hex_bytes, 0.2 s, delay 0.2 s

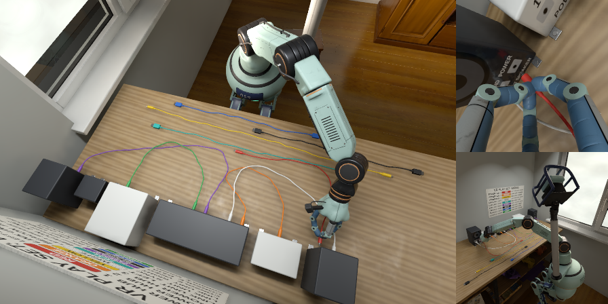R 255 817 72, -19 76 -62, 22 65 72, 0, tips 0 -3 141, 9 2 144, -10 2 144. Base. Camera 1649, -5 91 41, 100 6 0

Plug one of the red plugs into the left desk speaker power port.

7FE7D282C800800800D00800800800800800800800800800800800800
